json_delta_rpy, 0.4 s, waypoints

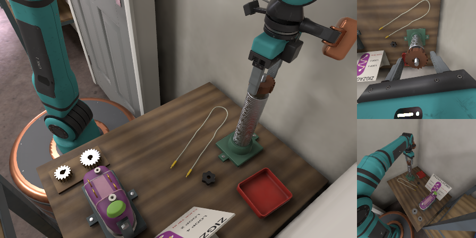R 630 304 1010, 0 0 -100, -2 100 0, 69. Camera 803 -137 1373, -46 46 -76, 69 72 2

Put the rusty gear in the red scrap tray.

{"arm": {"position": {"x": -0.2, "y": 0.2, "z": -0.8}, "rotation": {"roll": 0.1, "pitch": 0.0, "yaw": 0.0}, "grip": 0.26}}
